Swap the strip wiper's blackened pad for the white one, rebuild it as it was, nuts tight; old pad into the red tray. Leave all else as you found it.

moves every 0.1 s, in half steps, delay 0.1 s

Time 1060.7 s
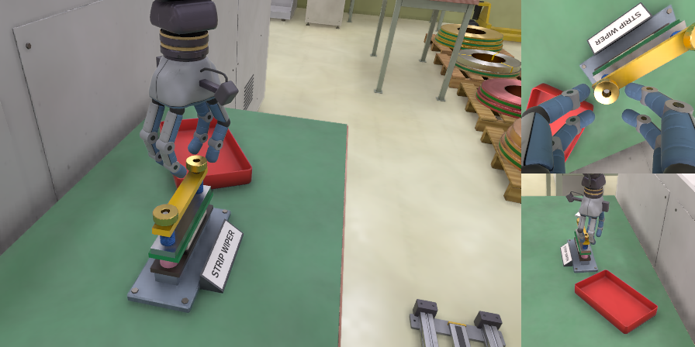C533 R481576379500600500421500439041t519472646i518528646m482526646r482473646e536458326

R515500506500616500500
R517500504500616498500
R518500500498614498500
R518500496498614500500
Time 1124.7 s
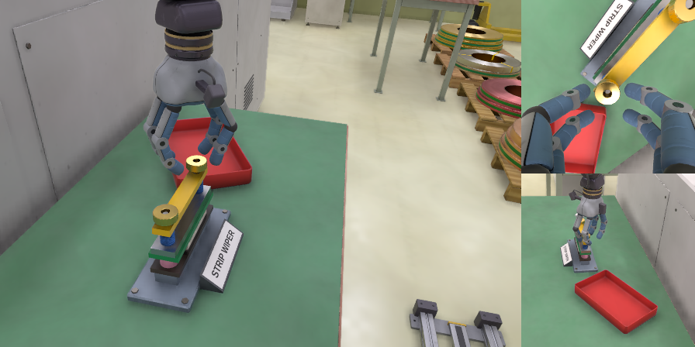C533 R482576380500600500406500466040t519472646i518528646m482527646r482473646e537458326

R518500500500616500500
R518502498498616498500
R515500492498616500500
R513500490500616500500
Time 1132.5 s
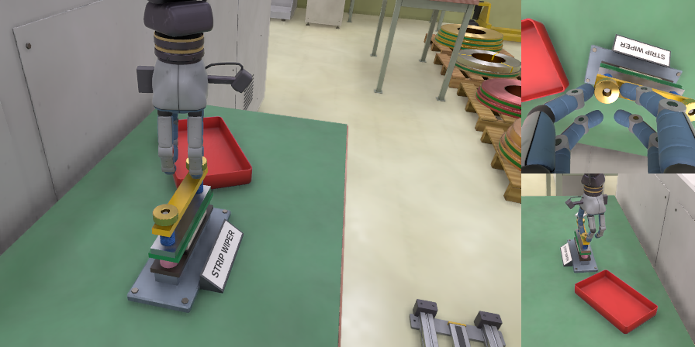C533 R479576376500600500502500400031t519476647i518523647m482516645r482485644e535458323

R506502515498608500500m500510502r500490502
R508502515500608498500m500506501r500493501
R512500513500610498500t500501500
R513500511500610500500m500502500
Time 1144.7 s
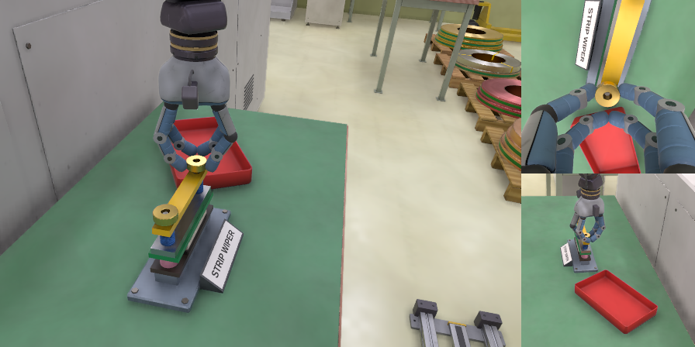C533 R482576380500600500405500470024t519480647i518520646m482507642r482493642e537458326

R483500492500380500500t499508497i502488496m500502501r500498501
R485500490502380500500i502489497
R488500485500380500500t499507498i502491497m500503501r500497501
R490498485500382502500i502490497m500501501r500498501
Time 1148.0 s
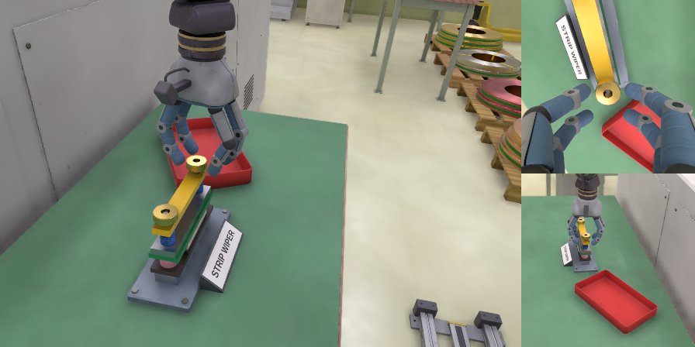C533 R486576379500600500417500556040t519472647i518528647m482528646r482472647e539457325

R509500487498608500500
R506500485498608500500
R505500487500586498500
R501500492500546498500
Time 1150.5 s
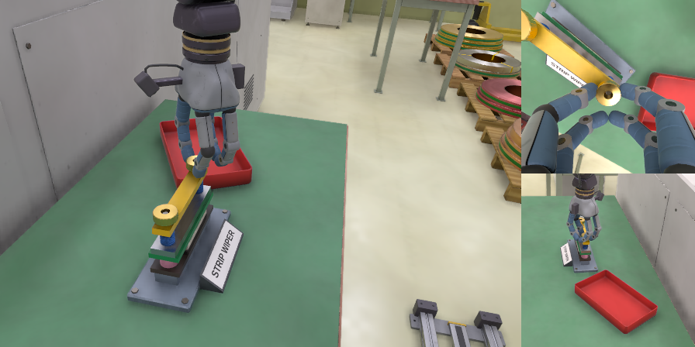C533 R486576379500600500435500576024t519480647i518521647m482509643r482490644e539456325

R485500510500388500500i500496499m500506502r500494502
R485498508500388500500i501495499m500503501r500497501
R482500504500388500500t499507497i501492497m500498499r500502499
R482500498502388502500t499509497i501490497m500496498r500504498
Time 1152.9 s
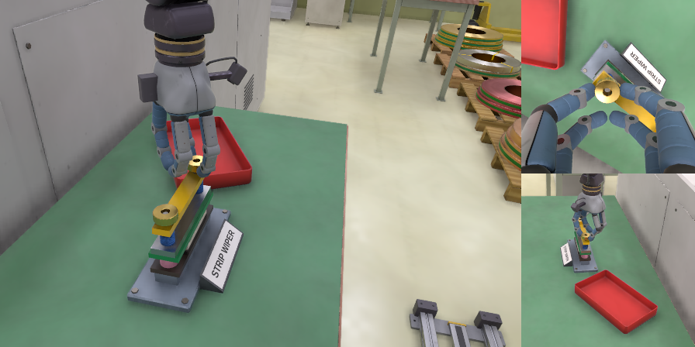C533 R479576374500600500550500413027t519478647i518521647m482510643r482490643e536457323

R497500512498586500500t500499499i500501499m500503500r500497500
R498500516498606500500t500496499i500505500m500506501r500494501
R500500516498614500500t500493499i500507500m500512502r500488502
R504500516500614500500t500494500m500513503r500487503
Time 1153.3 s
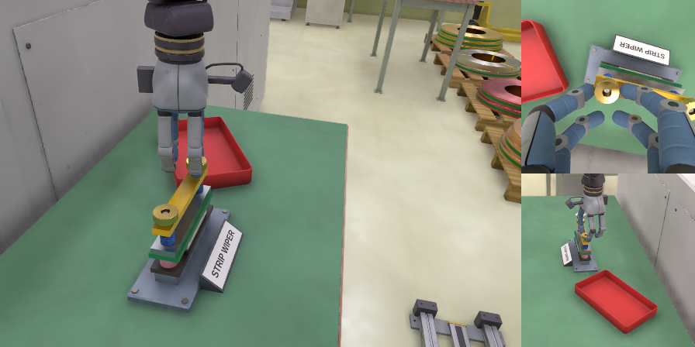C533 R479576376500600500490500400032t519475646i518524646m482514643r482485644e535458324

R508500515500614500500t500498500i500503500m500511502
R512500515498614498500r500494501
R514500513498614500500m500503501
R515502508500614500500r500498500
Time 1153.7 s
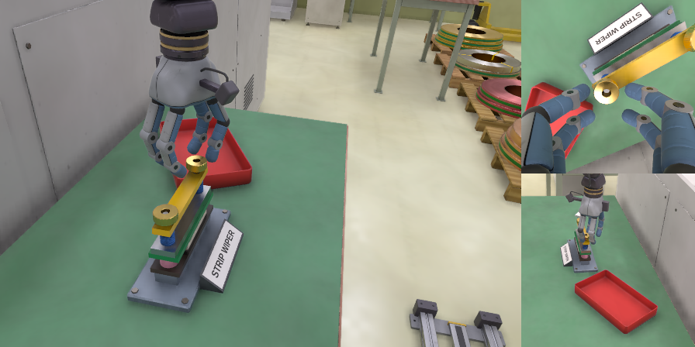C533 R481576379500600500422500438041t519472646i518528646m482526646r482474646e536458326

R517500504500614500500
R516500502498616500500m500501500
R518500500498616500500
R516500496498614498500
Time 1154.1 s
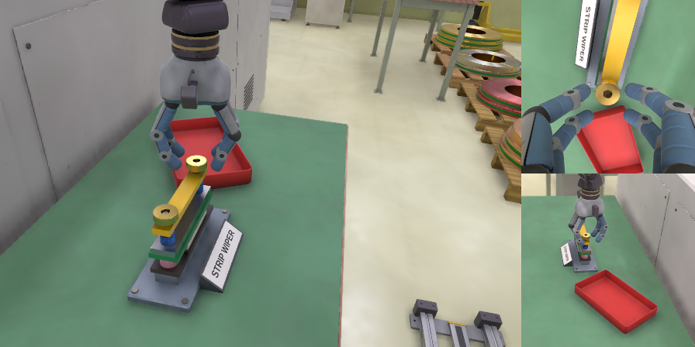C533 R484576380499600500401499513040t519472646i518528646m482528647r482473646e538457325

R515500492500614498500
R513500488500614500500
R511500487500614500500
R508500485498614500500
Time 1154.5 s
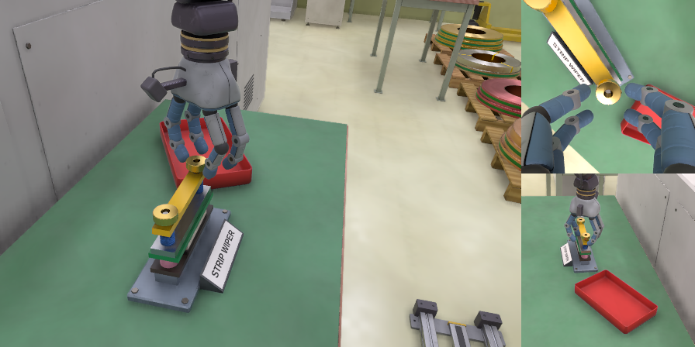C533 R487576378500600500441500580040t519472646i518528646m482528646r482472646e540456324

R504500483498614500500
R502500482500614500500
R498500482500614500500
R494500485498616500500
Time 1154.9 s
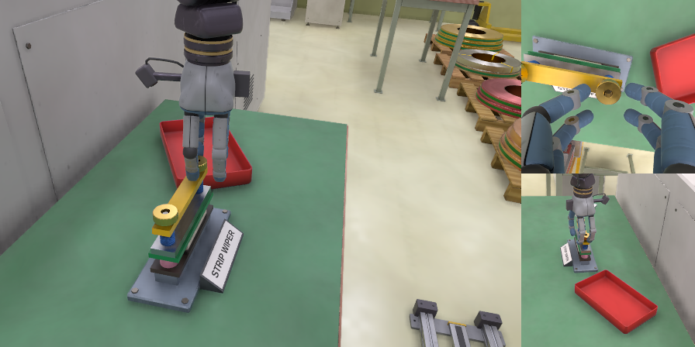C533 R488576375500600500516500599040t519472646i518528646m482528646r482472646e540455322

R490500487498616500500
R488502487498614500500
R486500487500614500500
R485500492500614498500
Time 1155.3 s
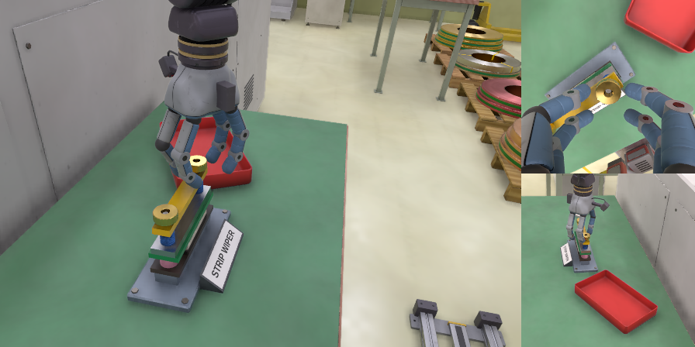C533 R486576372499600500582500557040t519472646i518528646m482528646r482472646e539455321

R483500496498614498500
R482500500498614500500
R482500502500614500500
R486500504500590500500
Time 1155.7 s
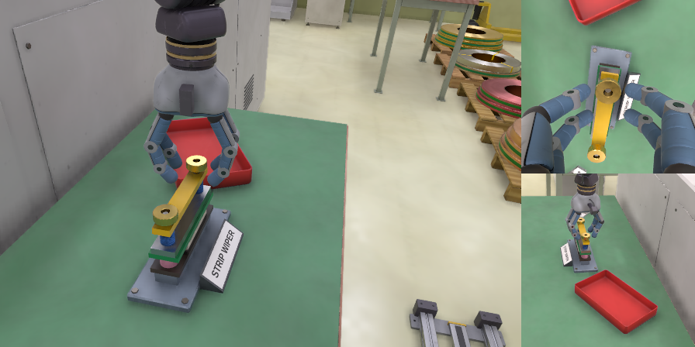C533 R482576371500600500598500480040t519472646i518528646m482528646r482472646e537456321

R494500503500548500500
hold
R500502500500502500500
hold
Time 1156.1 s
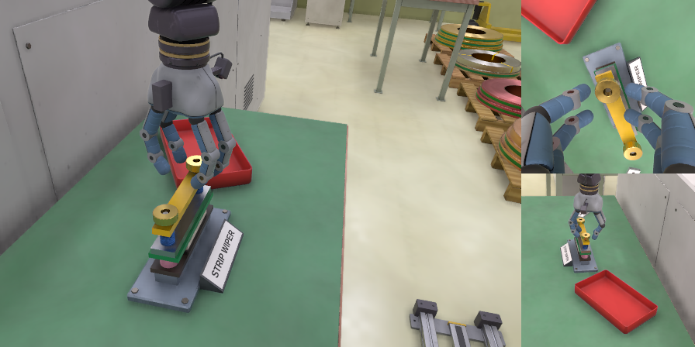C533 R481576372500600500587500451040t519472646i518528646m482528646r482472646e537456321

R500500500
Rt500503500i500497500m500497500r500503500
Rt500506500i500494500m500493500r500506500
Rt500509500i500491500m500490500
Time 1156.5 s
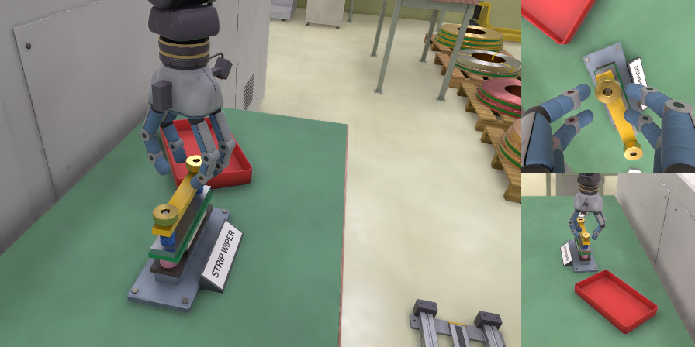C533 R481576372500600500587500451038t519473646i518527646m482527646r482474646e537456321

Rt500504500i500496500m500495500
Rt500504500i500496500m500495500r500504500
Rt500499500i500501500r500504500
Rt500505499i500494499m500494499r500505499
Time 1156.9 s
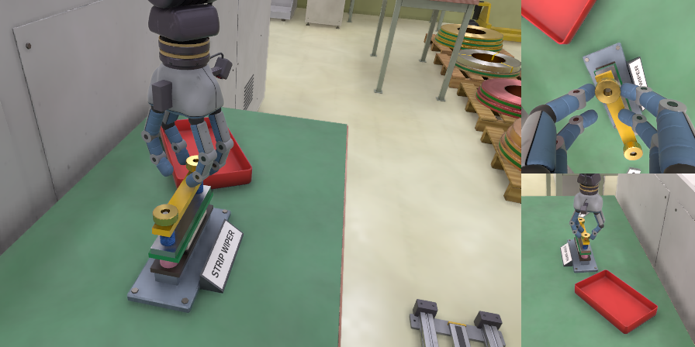C533 R481576372500600500587500451027t519479647i518522646m482520646r482479646e537456321

Rt500509497i500488496m500489496r500510497
Rt500513496i500483494m500485494r500513495
hold
R500500500500494500500t500513496i500483494m500492497r500508497
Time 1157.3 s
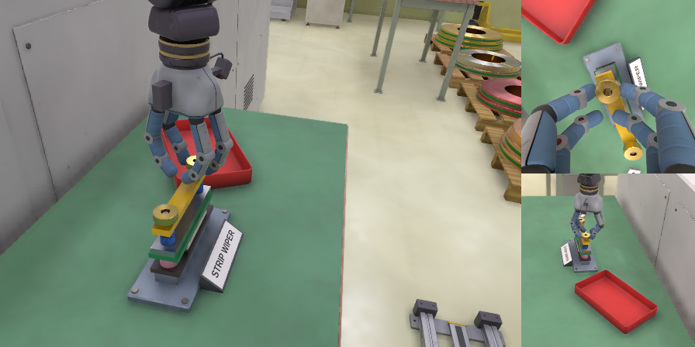C533 R481576372500600500587500451024t519480646i518520646m482510643r482488644e537456321

R502500498500486500500r500504499
R506500497500470500500t500512496i500484495m500498500r500503500
R508500497500450500500t500510496i500485495m500499500r500501500
R512500499500426500500t499509497i500487497m500501501r500499501
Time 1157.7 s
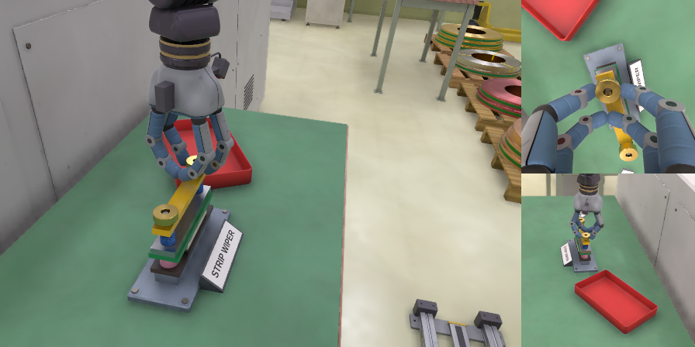C533 R482576372500600500593500464024t519480647i518520646m482506642r482492643e537456321

R514500498500404500500t499508498i500490497m500503501r500497501
R516500500502388500500t499507498i500490497m500504501r500496501
R516500502502382500500t499506498i500492498m500505502r500495501
R515500508500382500500t499504498i500493498m500505501r500495501
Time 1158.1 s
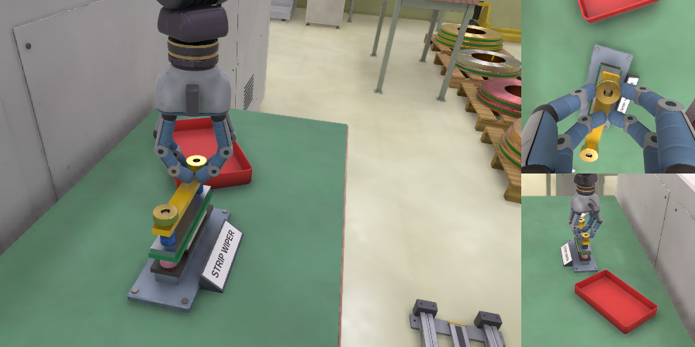C533 R484576371500600500598500521024t519480647i518521647m482508643r482490644e539455321

R514500515500384500500m500503501
R512500515500384502500t500505498i500489497m500499500r500501500
R508498515502382502500t500509497i500485495m500495498r500505498
R504500518502382500500t500512496i500482493m500491496r500509496
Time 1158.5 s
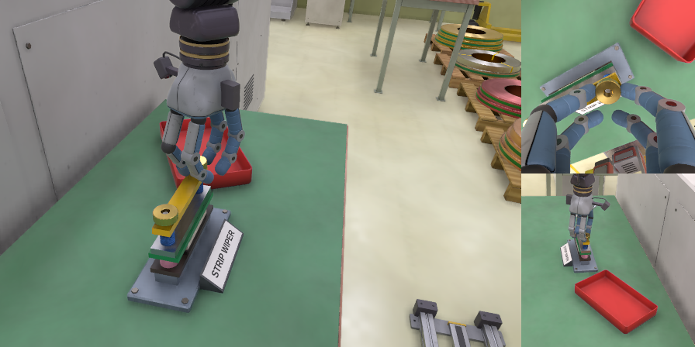C533 R487576374500600500543500590025t519480646i518521647m482511644r482486644e540455322

R500500518502384500500t500512496i500482493m500492497r500508497
R498500516500384500500
R498498516500382500500i500484495m500498500r500502500
R492500515502382500500t499510497i500485495m500499500r500501500
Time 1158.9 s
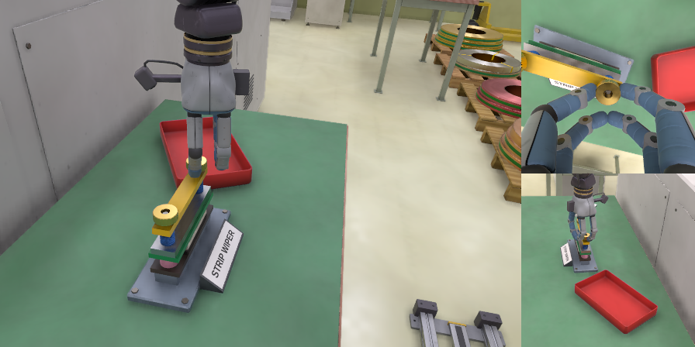C533 R488576377500600500474500596024t519481646i518520646m482505642r482492642e540456323

R491500513502382500500t499509497i501487496m500501500r500499500
R487500512500382500500t498507498i501489497m500503501r500497501
R483500508500382500500t499506498i501491497m500504501r500496501
R483500506502382500500i501492498m500505502r500495502
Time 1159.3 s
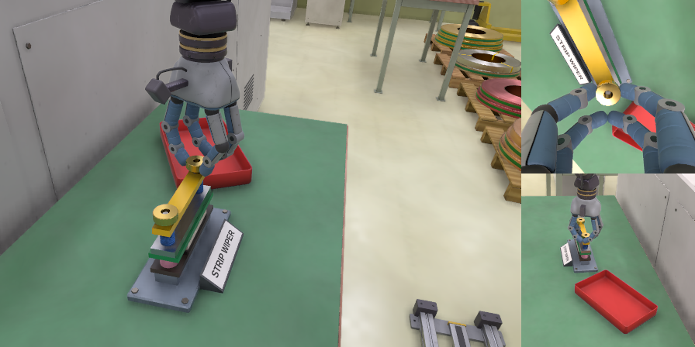C533 R485576380500600500407500537024t519480647i518520646m482507643r482490643e538457326

R482500500502382500500t499505498i501493498m500505502r500495502
R482498498502382502500t499506498i501493498m500502501r500498501
R483500496500384502500t499508497i501491497m500498499r500502499
R485500490502384500500t499507498i501492498m500499500r500501500
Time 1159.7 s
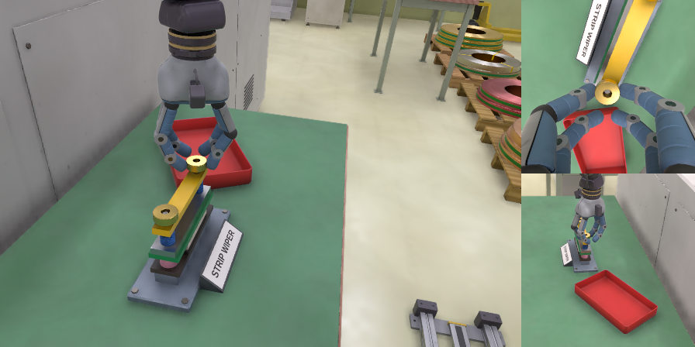C533 R482576380500600500409500458025t519479647i518520646m482511644r482486645e536458326

R485500490502382500500t499509497i501491497m500498499r500502499
R490500483502382500500t500507498i501492498m500501500r500499500
R492500485500384502500i501492498m500499500r500501500
R498500482500384500500t500508498i501491497
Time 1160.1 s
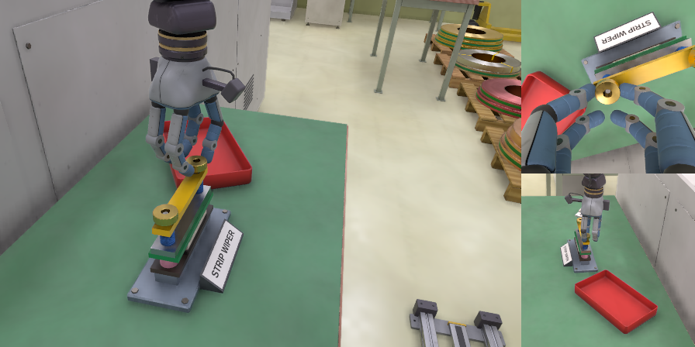C533 R479576377500600501469501405025t519479647i518520646m482510644r482487644e535458324

R500500482500382500500t499509497i501489496m500498499r500502499
R500500482500394500500t499510497i501488496m500497499r500503499
R502500486500416500500t499507498i501491497m500501500r500499500
R503500492500446500500i501491498r500499501
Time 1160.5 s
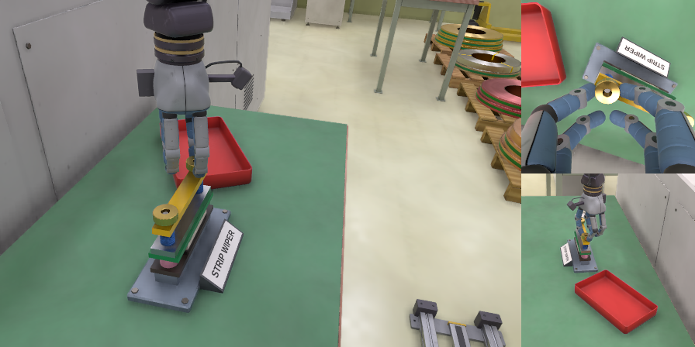C533 R479576374500600500543500410025t519479647i518520646m482508643r482489643e536457323

R502500496500474500500t499508497i501491497m500501500
Ri501491497m500501500
Ri501491497
Ri501490497m500499500r500501499
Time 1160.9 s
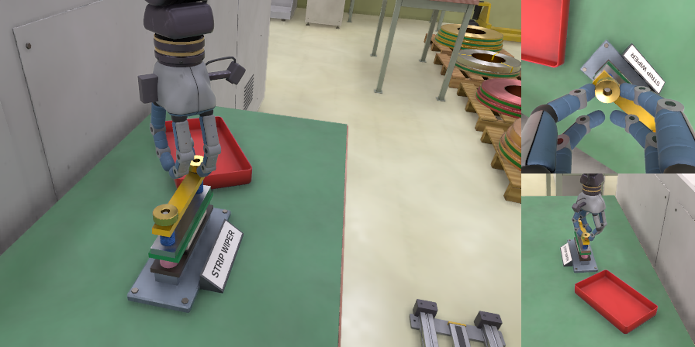C533 R480576373500600500558500419024t519480647i518520646m482510643r482488644e536457322

R500498500500504502500t500504499i501495499m500499500r500501500
R500498500500508500500t500500501i500499500r500499500
R498500502500520500500t500499500i500501500m500501500
R496500504500534500500m500502500r500498500
R497500508500558500500t500499499i500501500r500498500
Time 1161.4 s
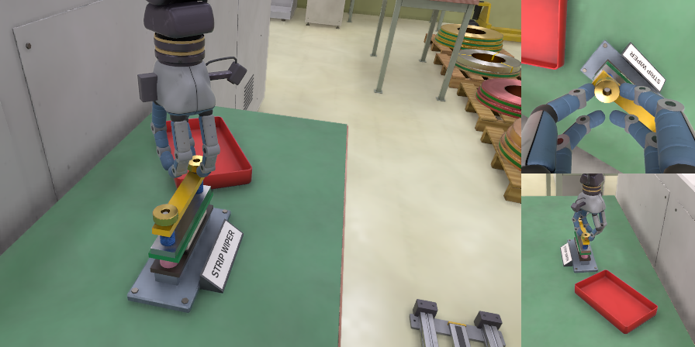C533 R479576373500600500550500413027t519478647i518521647m482509643r482487644e536457323

R497500512500584500500i500501499m500503500r500498500
R500500516500602500500t500496500i500505500m500506501r500494501
R500500516498610500500t500493500i500507500m500514502r500488502
R502502516498610500500t500495500m500514503r500488502
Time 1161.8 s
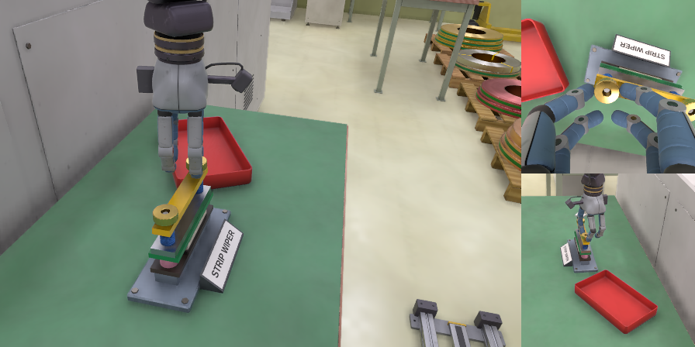C533 R479576376500600501492500400032t519475647i518524646m482514644r482484645e535458324

R506502515498610500500i500503500m500511502
R512500515500610498500t500501500m500506501r500495501
R514500513500612498500m500503500
R515500508500612500500m500502500
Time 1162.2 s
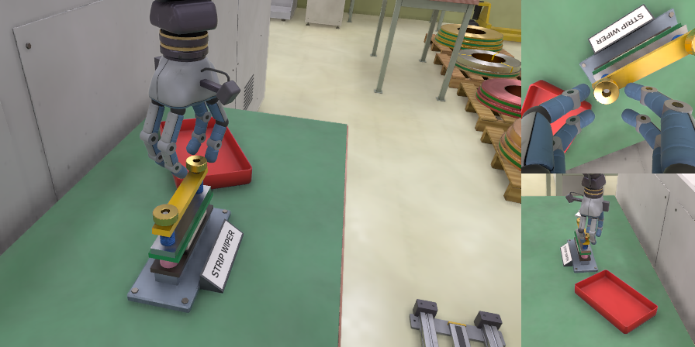C533 R480576379500600500425500434040t519472647i518528647m482526646r482473647e536458326

R515500506498610500500
R516500502498610500500
R516500500500610500500
R518500496500610500500
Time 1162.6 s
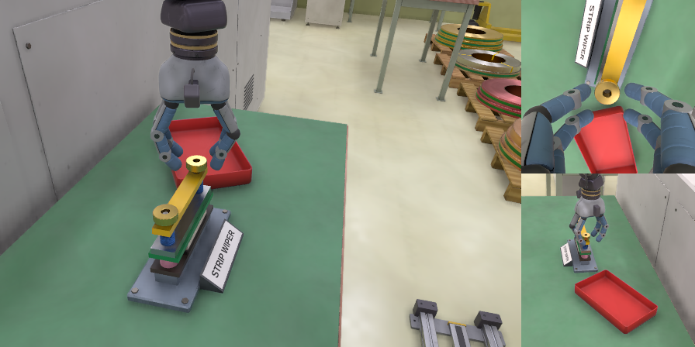C533 R483576380500600500400500496040t519472647i518528647m482527646r482473647e537458326

R515500494498610500500
R511500495498588500500
R506500497500546500500
hold
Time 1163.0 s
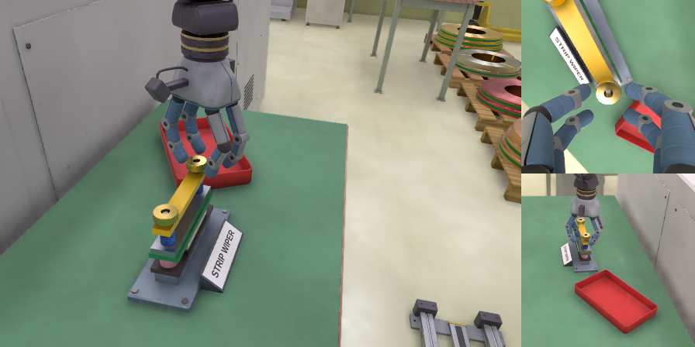C533 R486576379500600500423500564040t519472647i518528647m482528646r482473647e539457325

hold
hold
R498500500500500500500t500504500i500497500m500497500r500504500
Rt500506500i500495500m500494500r500505500
R500500500m500496500r500505500
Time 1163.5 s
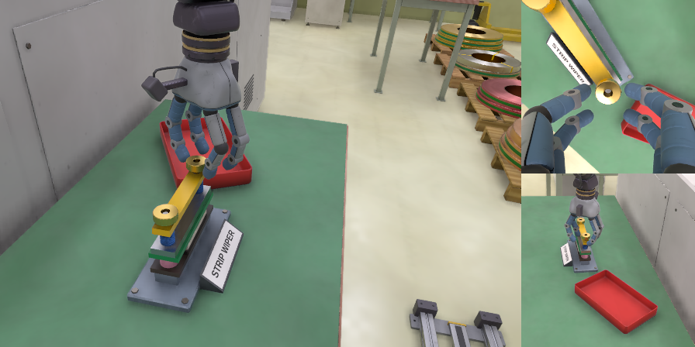C533 R486576379500600500427500568037t519474647i518527647m482526646r482474647e539457325

Rt500506500i500495500m500496500r500505500
Ri500495500m500496500r500505500
Rt500501500i500495500
Rt500502499i500499500m500500501r500501500
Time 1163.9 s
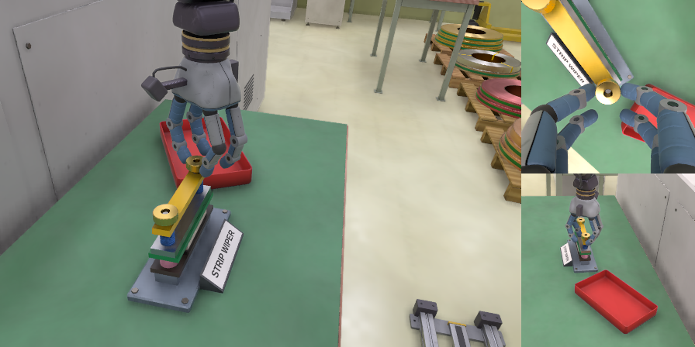C533 R486576379500600500427500568027t519479647i518522647m482521646r482480647e539456325

Rt500507498i500493498m500495499r500506498
Rt500512496i500487495m500489496r500512495
Rt500514495i500483494m500485494r500516494
R498500500500494500500i500483494r500511495
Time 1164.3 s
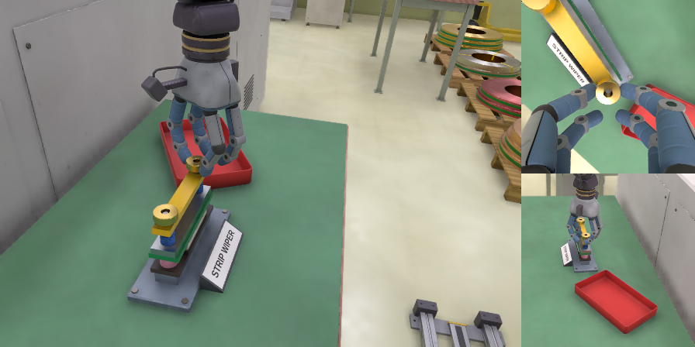C533 R486576379500600500427500568025t519480647i518521646m482514644r482488644e539456325

R498498500500486500500t500513495m500494498r500506498
R496498502500470500500t500512496i500485495m500499500r500501500
R493498505500450500500t500511497i500486496m500501501r500499501
R489500505502426500500t499510497i500487496m500502501r500498501
